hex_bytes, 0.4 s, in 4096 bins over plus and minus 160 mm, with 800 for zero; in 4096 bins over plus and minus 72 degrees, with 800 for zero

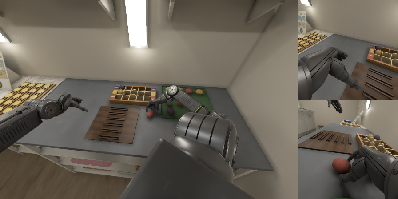R 12 589 467, -30 84 -45, -91 -10 40, 30, tips 13 10 104, 13 68 105, 6 37 62, -9 34 56, -18 33 50. L -348 440 395, 49 80 36, 66 -7 -75, 81, tips 13 10 103, 18 -89 104, 3 -90 105, -11 -90 102, -24 -88 86. Base. Head -54 45. Camera 1472, 0 71 71, 100 0 0

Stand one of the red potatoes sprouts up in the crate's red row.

800800800800800800C027FF8478008007AA801800800800800800800800800800800800800800800800000800800800800800800800800800800800800800800800800800800800800
